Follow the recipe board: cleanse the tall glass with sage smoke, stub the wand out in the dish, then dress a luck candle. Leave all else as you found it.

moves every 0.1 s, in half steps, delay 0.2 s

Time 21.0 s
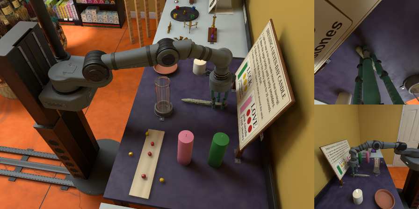C549 R569725436508600498482500402034e506638433

R502500500500500500494
hold
hold
R500500500
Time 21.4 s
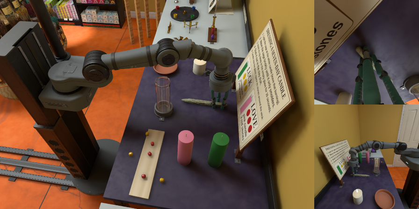C549 R569725436508600499482500402033e506638433

hold
hold
R500484500
R498466504500504498500
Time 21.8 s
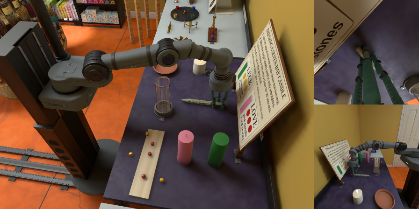C549 R569725436508600499482500402033e506638433

R493450513501510492500
R488440521500514484500
R489442529502520480500e453418497
R494450537505524475500
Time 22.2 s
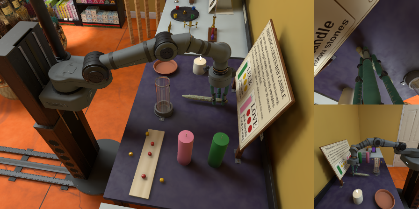C549 R569718437511599498479501402033e504630433

R507452541507526475500
R517446544507526475500
R524438552507526475500
R529434557507526475500
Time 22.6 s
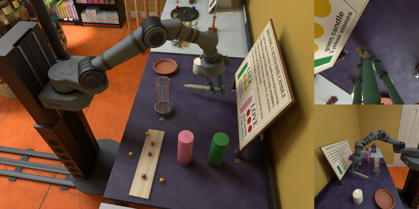C549 R569705446531595497461510408033e494615434

R527434557507528475500
R522440552505530475500
R517450546505528475500
R517456544505526475500
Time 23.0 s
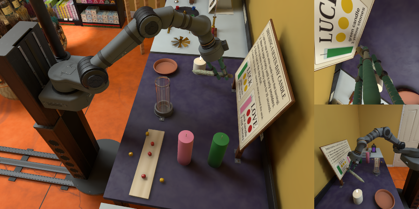C549 R575692457547588494447522418033e488609440

R511470541506522479500
R503482540504516485500
R494496533503508492500
R491504523
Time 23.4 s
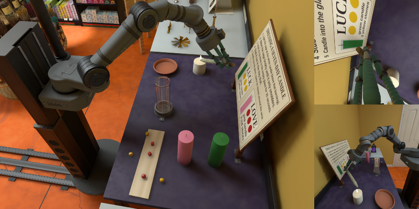C549 R578683466559580487438535430033e485607448

R493504509
hold
hold
hold
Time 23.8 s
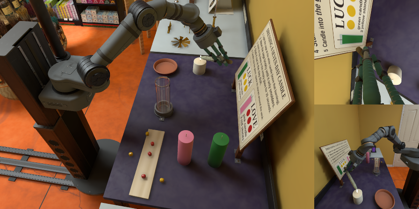C549 R576683471561578486437537431033e483608452

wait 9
R500500500500502500500
hold
hold
hold
hold
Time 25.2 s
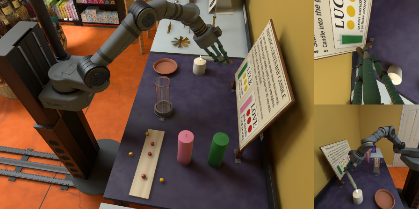C549 R576683471560578486437537432033e483608452

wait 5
R500486498
R498470496500500498500
R488452487497504494500
R481440476493508489500
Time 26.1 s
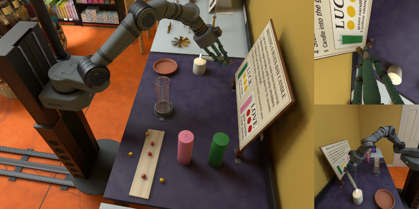C549 R576682471561578486437537432033e483607452

R472436465488514481500
R465436456485518476500
R462432450485518474500
R460426446485518474500
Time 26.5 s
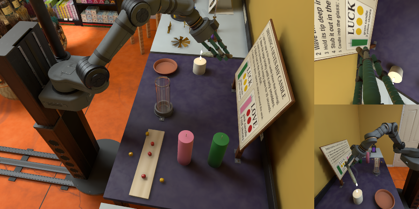C549 R572671466566572479436539433033e477601449

R455424445485520476500
R455424445485520476500
R458430447485520476500
R462436450485518476500
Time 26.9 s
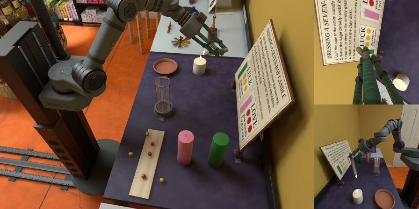C549 R564655455575555463436545437033e466595446

R467446459488514479500
R456462481489508489500
R369508553483480524500
R270556621473452562500
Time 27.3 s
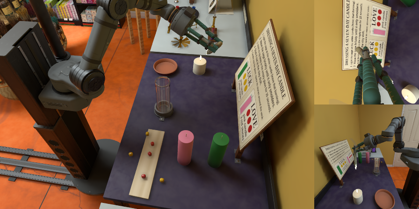C549 R556642445578539451437549439033e459591443

R211576610463436577500
R237572558464440573500
R450520502492490521500
R673462468526544465500
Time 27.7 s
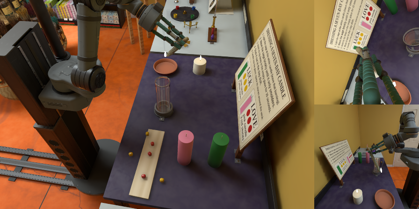C549 R514648463577554465449517415033e439581439

R786434415537568433500
R758434384528558428500e613566521
R549482468506508479500
R332538582484458538500
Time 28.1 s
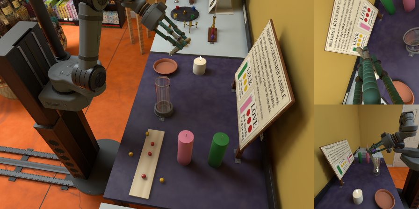C549 R524646459575552459441524423033e447584443

R235558611471438564500
R252566571467442566500
R341554518475462549500
R415534496484478532500
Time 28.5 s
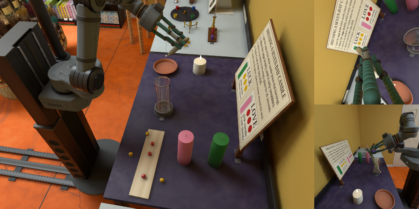C549 R515647462577553465448520417033e439582439

R462516498
R484504504497498506500
hold
hold
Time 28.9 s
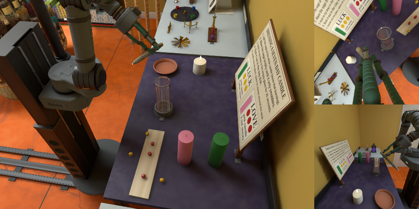C549 R492655464569567472464498407033e432578434

hold
hold
R498500502
hold
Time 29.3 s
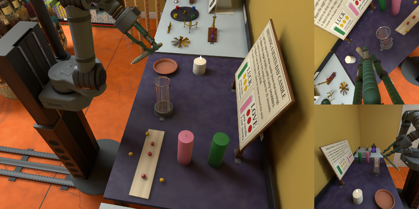C549 R492655464568567471464497407033e433578434

hold
R501492494498502496500
R504482483495504491500
R508468469490508483500
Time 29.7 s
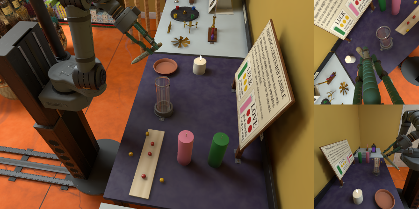C549 R492655464568567471464497407033e433578434

R511458458487512477500
R513450452485514474500
R514446446482514470500
R515442442480514470500
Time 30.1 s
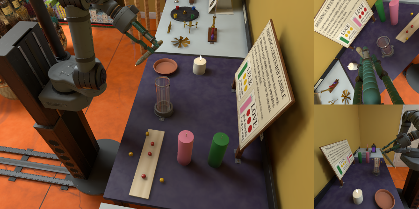C549 R493647457574555462458495410033e432578434

R515440442480514470500
R514442444482516468500
R514448446482516468500
R515454452480514470500
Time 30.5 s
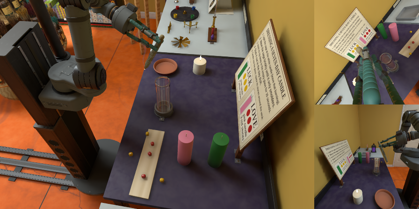C549 R496635445580533449448494415033e432578434

R513460454483514472500
R511472458485512476500
R510484465488508479500
R505498477492504487500
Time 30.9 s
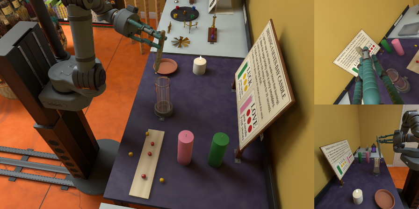C549 R499625435578509438438496421033e433579437

R503508488495502494500
R500508496498502498500
R500504498
hold
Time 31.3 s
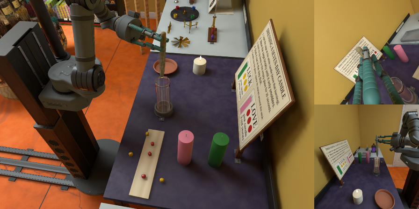C549 R500625431577499436436497423033e435581440

hold
hold
hold
R500514502
R498530502
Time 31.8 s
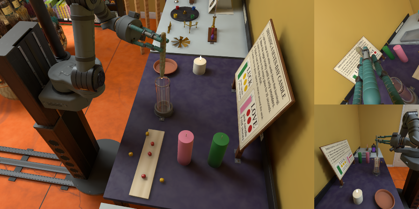C549 R500625430576499435435497424033e435582441

R498542502500500500500
R498550502
R498560500
R500570500
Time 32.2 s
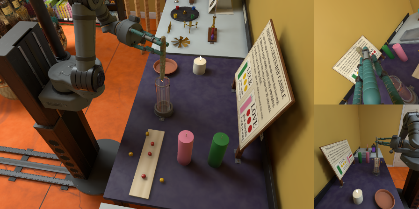C549 R500631431576498435435497424033e436584445

R500574500
R500574500
R500574500
R500572500e506554532
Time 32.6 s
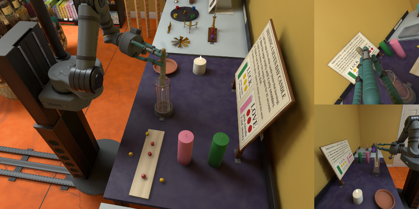C549 R500645431576497435435497424033e438593456

R500562500e502550520
R500550500e504536520
R500534500e504524516
R500522502e501518508
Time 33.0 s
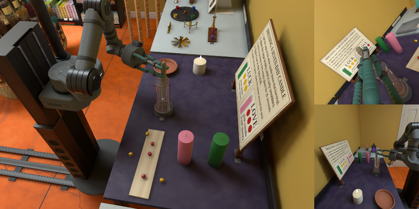C549 R500660431576497435435497424033e439605464

R500512500
hold
hold
hold
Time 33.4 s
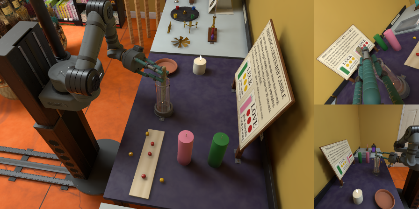C549 R500666431576498435435497424033e440609466

hold
hold
R502498500
hold
hold
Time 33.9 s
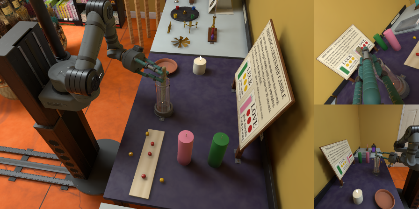C549 R500666431576499435435497424033e440609466

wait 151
R500486498
R500466498
R500444500
R498424500
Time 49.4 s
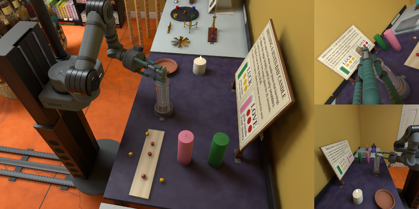C549 R500664431576499435435497424033e440608465

R498410500
R500404500
R500404498
R500408502
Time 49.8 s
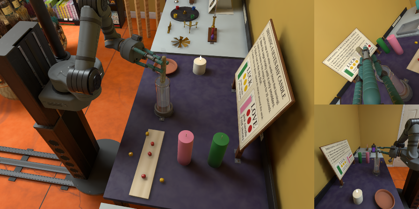C549 R500652431576500435436497424033e437595457

R502424514
R503442530500500498500
R509476557504498500500
R513508581506496501500
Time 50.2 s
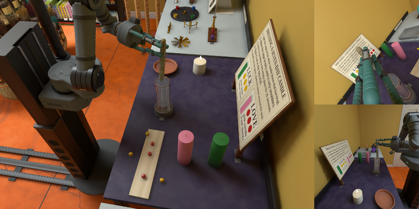C549 R500630431576500435436497424033e435583445

R515534593508496503500
R517550597509496505500
R516560589509494505500
R516568583508494503500
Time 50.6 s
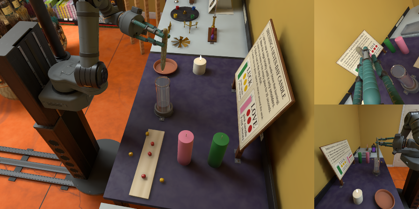C549 R503630447577504436436500423033e438585453

R516572583508494503500
R516572583507496505500e509560563
R516572583507496505500e512560565
R515570579507494505500e509556561
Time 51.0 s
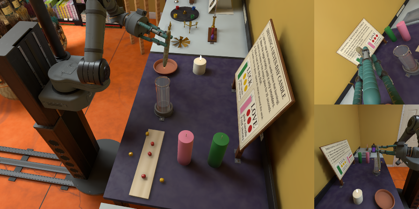C549 R506643463578509438438502422033e441595470

R516570585507494505500e509556561
R516568583509496505500
R512566573509494505500
R509562563506494503500
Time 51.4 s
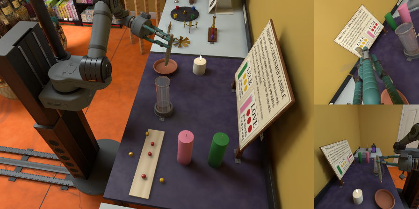C549 R509658481579514440439504421033e444609485

R505554546504496504500
R502546532
R498536520502498502500
R497524512
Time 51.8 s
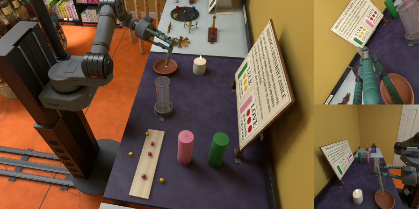C549 R512672496580518443441506419033e445620496

R498512504
hold
hold
hold
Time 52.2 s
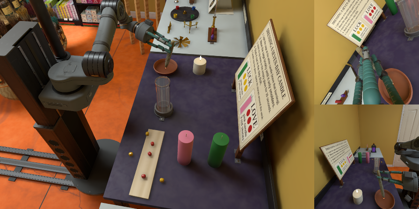C549 R511679500580519444442506419033e445625499

hold
R500502500
hold
R500504500
R498504500
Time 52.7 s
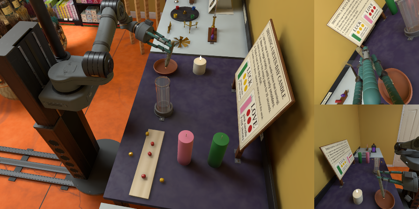C549 R511679500580520444442506419033e445625499

R498504500
R498502502
R500504502
hold
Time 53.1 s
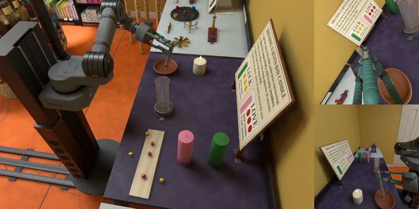C549 R511680500580520444442506419033e445625499

R500504500
R498504500
hold
R498502502
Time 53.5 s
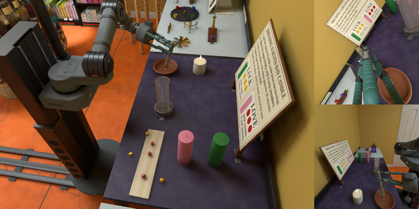C549 R511681500580520444442506419033e445626499

R500504502
hold
R500504500
hold
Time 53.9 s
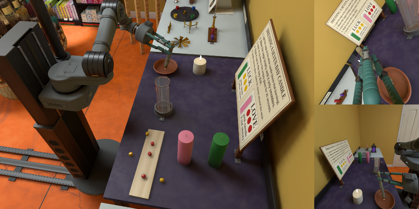C549 R511681500580520444442506419033e445626500

hold
hold
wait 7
R506504497505502507500
R513506490512504513500
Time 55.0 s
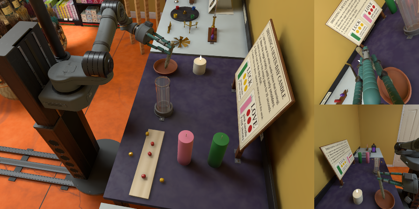C549 R511682500580520444442507419033e445627500

R520508484516506520500
R524510479521506524500
R524516479525506527500
R524522477526508529500
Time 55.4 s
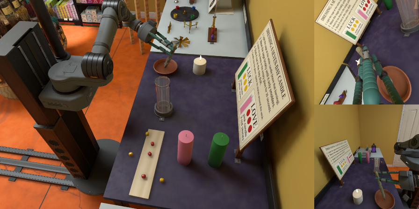C549 R513683498577530443439507421033e447623496

R522526479526508529500
R520530480525508527500
R516534482523508528500
R514538482524508530500
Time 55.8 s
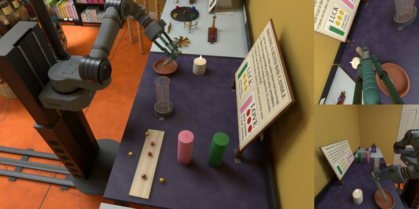C549 R518687494564555447433508426033e454616485

R512542484526508529500
R509544487525508527500
R505548487525508527500
R501550490523508528500
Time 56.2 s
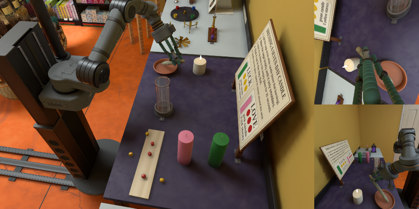C549 R522697489545578457426506433033e461614476

R499548494523506526500
R497544494521506522500
R496538496516504518500
R496530498512504515500
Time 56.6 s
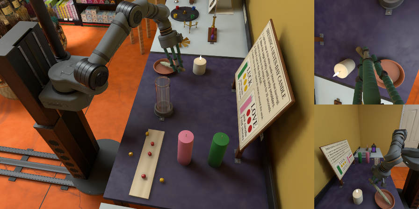C549 R522707488527591469422502438033e468615469

R498522500509502511500
R498516498507502507523
R498510498
hold
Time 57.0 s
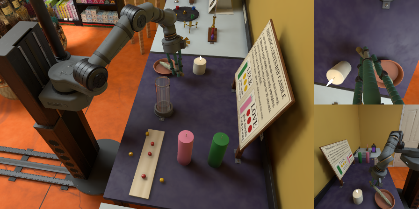C549 R521713487517596476420499440033e473617465

hold
hold
hold
hold
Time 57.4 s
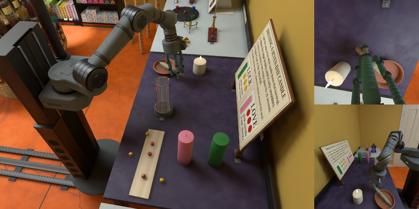C549 R521714487516596477420499440053e473618465

hold
R496484504
R495466507
R494454503502502500500
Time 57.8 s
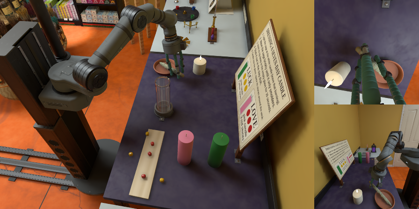C549 R521714487516596477420499440056e473618465

R497450490502504498500
R506454463506510495500
R513462434507516491500
R520468407509520489500
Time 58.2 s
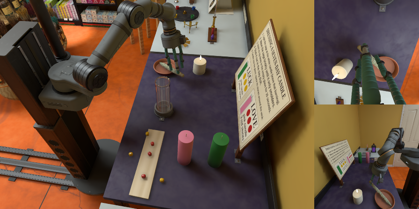C549 R520705487517596478419501441056e471612463

R525470399513522488529
R526472394513524490500
R526474394513524490500
R526474394513522490500e478480414
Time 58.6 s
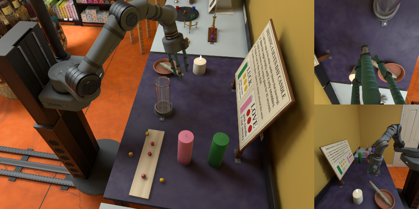C549 R524697467522596483411513456059e467604447

R526472394513522490500
R526472392513522490500
R526472394511522493500
R524472395510522497500
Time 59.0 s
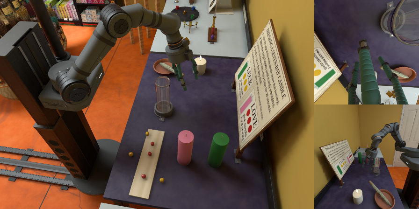C549 R530691444527596489407523473085e462599428

R524472395510520497500
R524474393508520499500
R524474393508522499500
R524476397508522501500
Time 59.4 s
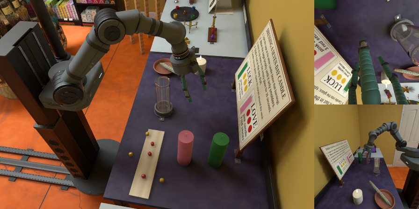C549 R534686424529595492405527488085e460596414

R526474394506524503500
R526474392506526503500
R528474394506528503500
R528472396504528504500
